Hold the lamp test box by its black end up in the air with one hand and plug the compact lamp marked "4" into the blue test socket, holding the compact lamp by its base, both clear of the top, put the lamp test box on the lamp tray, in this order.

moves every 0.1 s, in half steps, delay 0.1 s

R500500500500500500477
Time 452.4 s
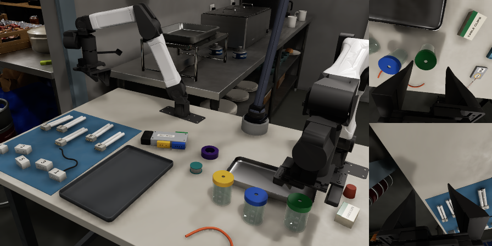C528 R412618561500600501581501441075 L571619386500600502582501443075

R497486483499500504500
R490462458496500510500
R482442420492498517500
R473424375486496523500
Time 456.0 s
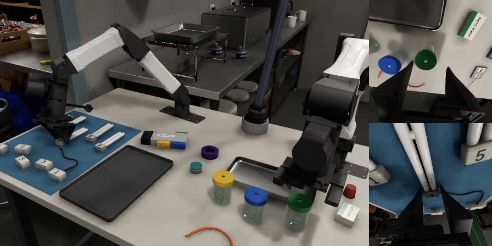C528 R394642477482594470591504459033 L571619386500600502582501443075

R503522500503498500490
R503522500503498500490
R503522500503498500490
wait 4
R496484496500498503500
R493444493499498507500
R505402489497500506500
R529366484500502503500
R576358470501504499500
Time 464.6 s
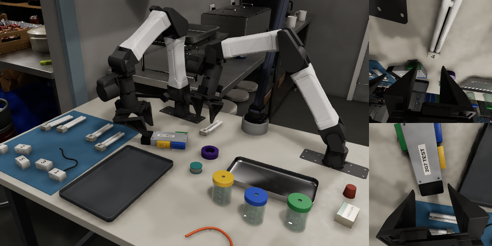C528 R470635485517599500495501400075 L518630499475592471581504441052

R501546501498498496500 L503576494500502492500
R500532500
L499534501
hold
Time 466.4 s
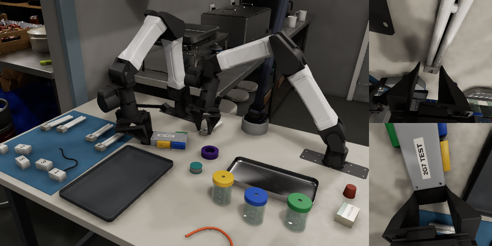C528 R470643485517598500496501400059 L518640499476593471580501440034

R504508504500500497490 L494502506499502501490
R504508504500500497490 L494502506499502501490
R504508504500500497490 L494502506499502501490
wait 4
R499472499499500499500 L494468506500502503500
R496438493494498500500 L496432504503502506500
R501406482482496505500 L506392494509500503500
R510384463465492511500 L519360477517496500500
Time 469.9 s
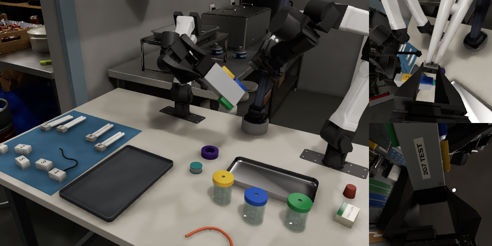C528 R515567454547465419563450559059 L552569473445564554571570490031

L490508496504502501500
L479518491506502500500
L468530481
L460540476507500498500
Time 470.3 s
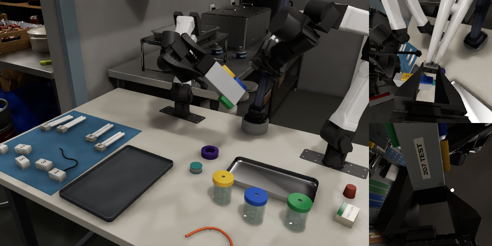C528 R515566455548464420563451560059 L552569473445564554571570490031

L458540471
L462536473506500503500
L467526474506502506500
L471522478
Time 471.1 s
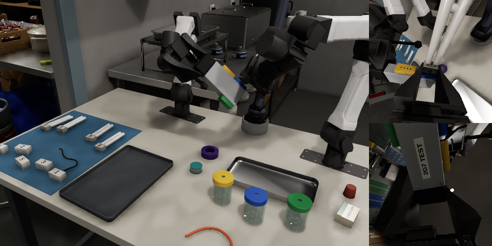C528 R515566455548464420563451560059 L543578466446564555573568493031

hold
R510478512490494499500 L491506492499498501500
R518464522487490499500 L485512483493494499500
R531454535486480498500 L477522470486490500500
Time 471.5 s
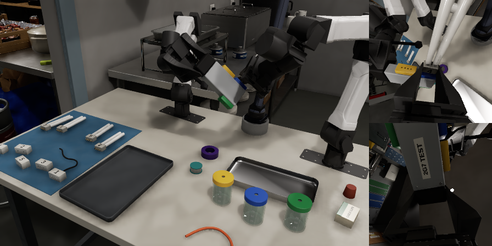C528 R515566455548464420563451560059 L543577466445563555572569493031

R545446548486472495500 L466534451477484498500
R566434570484458493500 L453552428467476497500
R585422594484444493500 L438568400456468497500
R601412620484428493500 L426584369445458497500
R620402650484412493500 L411600335432448496500
R638396680486396495500 L398614299419438495500
R651392707487382496500 L389624271406430494500
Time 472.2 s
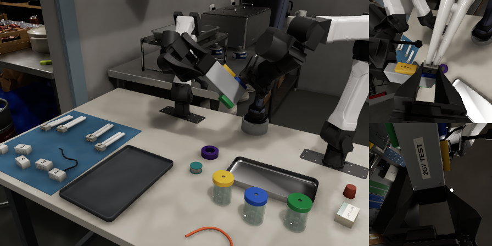C528 R517565456550464421562451562060 L542578465445564553572569493031

R653394711489380497500 L389622265405428495500
R647398703487386499500 L395618274408430495500
R626410666487404499500 L409600314424442496500
R602420627486426498500 L424580359439454497500
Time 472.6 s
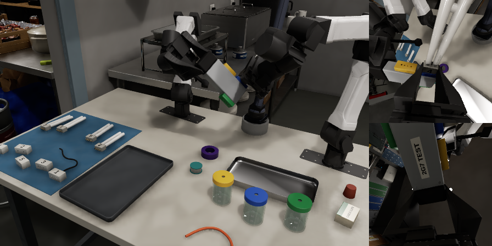C528 R518564457552463423559451564060 L541580464445565552573568492031

R576434591486448498500 L442558401458468498500
R548448557486468498500 L463534440473480499500
R521464528489488500500 L484512474489490500500
R499478504492504503500 L499496499500498500500
R494482500492506503500 L500494503503500500500
L499494501
R499482501 L500496500501498499500
L499496499
hold
R499482501492504503500 L500496500501498499500
R487484496492510503500 L507486510507502498500
R474490489492516503500 L515476522513508501500
R466494481493522504500 L522468529518510501500
R463498478493524504500 L525466532520512499500
R479488491492514503500 L513478515513506501500
R496478504490502502500 L500492500503500500500
R500476508489500500500 L497496494501498501500
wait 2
R500476508489500500500 L499496499501500501519
hold
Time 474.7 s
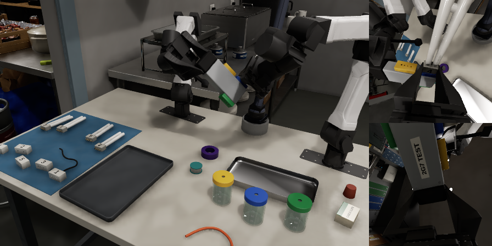C528 R516564456549462421561451562060 L543578466445563554571570492031

hold
hold
R499478507 L501492496
L512474478
L529454455503500503500
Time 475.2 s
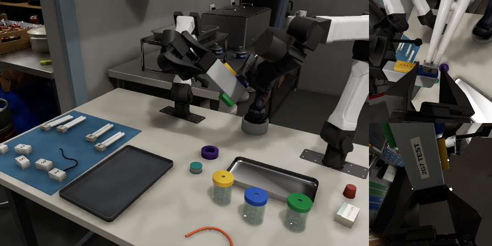C528 R516564456549462422561451562060 L543578465445563554571570492050

L541434431503496503500
R494480503493502499500 L552430419503492503500
R475490482508506491500 L552448419506486500500
R452502457526514481500 L545472429507482498500
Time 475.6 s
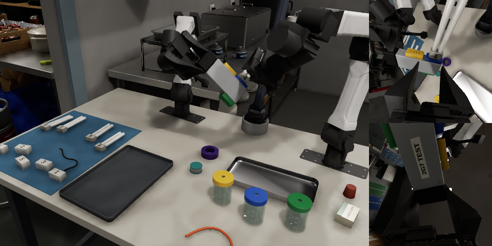C528 R516564456549462422561451562060 L545571455440563550570571494050

R426520433550522468500 L533490454508486497500
R409534413570530456500
R396552407582538448500
R387570407592542444500 L503494503
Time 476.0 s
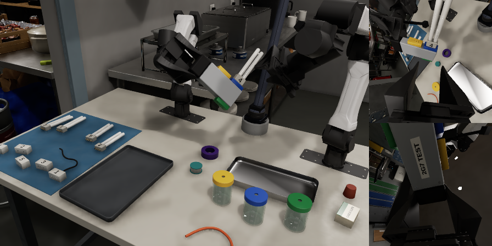C528 R509566450542471414560438550060 L550568445436563544571571502050

R382594415597546441500
R381612428599548439500
R383622447600550438500
R386626461599552439500
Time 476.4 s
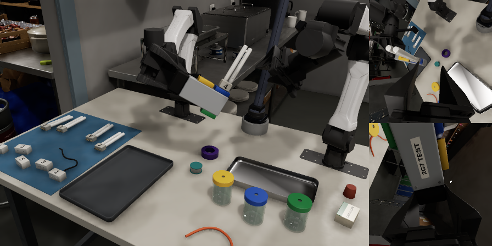C528 R494575437522501402549414510060 L551568445436563544571570502050

R389624478597554441500
R392622494596554442500
R399622514595556444500
R405620531596556445500
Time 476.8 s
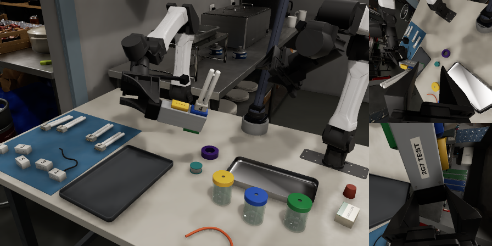C528 R478593431505540409524411462060 L551568446436563544571570502050

R412612546596556445500
R420602559598556446500
R425590570598556446500
R431582581599554448500
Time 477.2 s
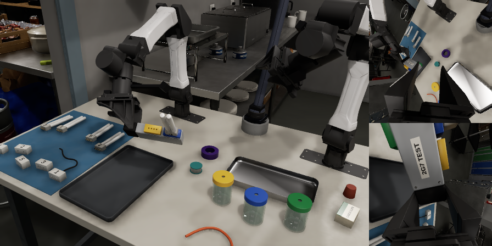C528 R464609433499574433492433426060 L551568446436563544571570502050

R440578592599552451500
R450580599595548452500
R474588594580538460500
R499590579560526469500
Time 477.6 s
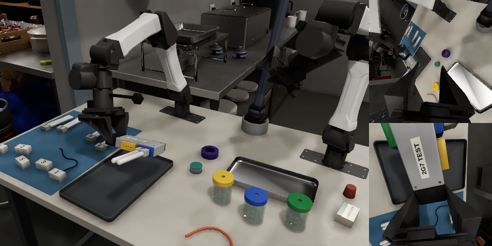C528 R451620440504595469463472411060 L551568446436563544571570502050

R513568556538516478500
R514538529
hold
R506508506
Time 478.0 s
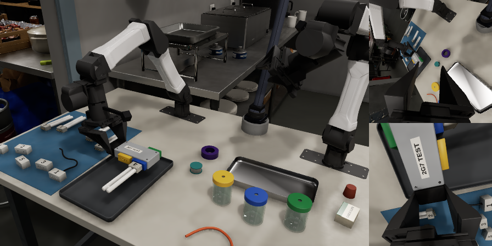C528 R450631450514599492452499412060 L551568446436563544571570502050

hold
R506510503
R504522501
R506538500501502496500
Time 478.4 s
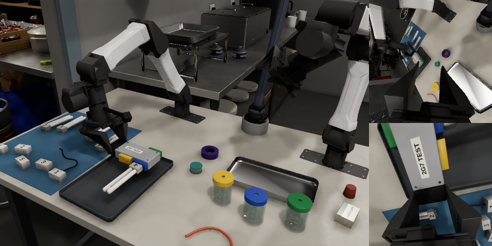C528 R451632450514599492452500412060 L551568446436563544571570502050

R506554497
R507564496
R504566493
R500556492
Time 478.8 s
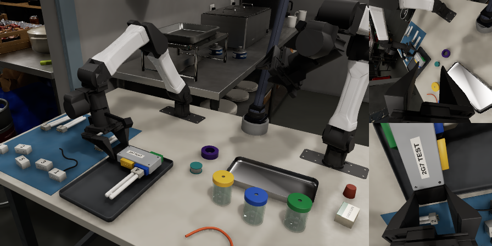C528 R452638451515599494452502412060 L551568446436563544571570502050

R498540490
hold
R498518490
hold
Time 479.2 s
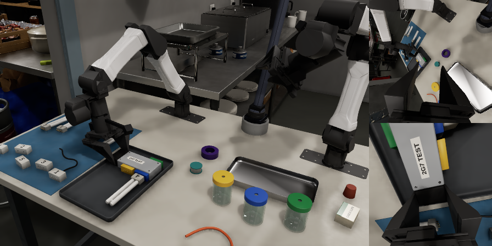C528 R451642450515599493452502412060 L551568446436563544571570502050

R503516494500502497515
hold
hold
hold
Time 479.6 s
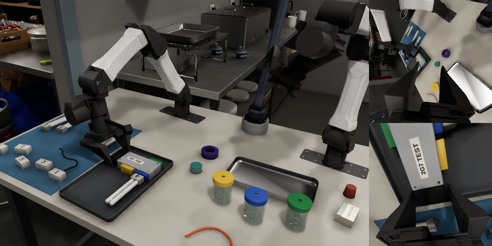C528 R451642450515599493452501412075 L551568446436563544571570502050

R503512497
R501494496499502499500
R498470493
R498438493497502500500
R498406493496502502500
R498384493
R503374500
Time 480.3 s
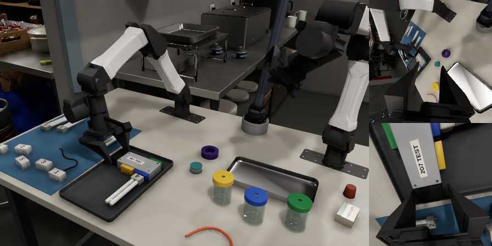C528 R451638449514599493452500412075 L551568446436563544571570502050

R509376505
R512392511499502501500
R516424515501502499500
R516452515
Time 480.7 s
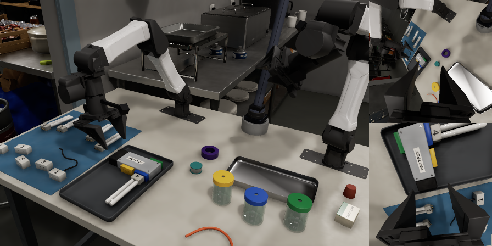C528 R449623448512599490452497412075 L551568446436563544571570502050

R512470511
hold
hold
hold
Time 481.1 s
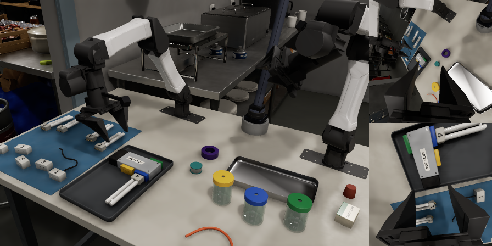C528 R451620450514599492452500412075 L551568445436563544571570502050

hold
hold
hold
hold
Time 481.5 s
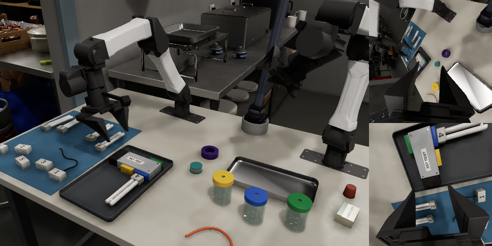C528 R451620450514599493452501412075 L551568445436563544571570502050

hold
hold
hold
hold
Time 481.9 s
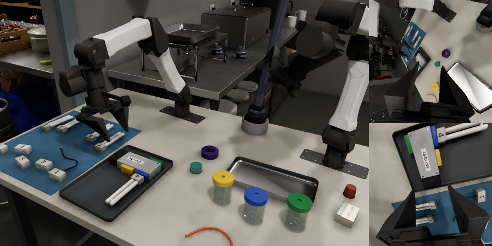C528 R451620450514599493452501412075 L551568445436563544571570502050

done
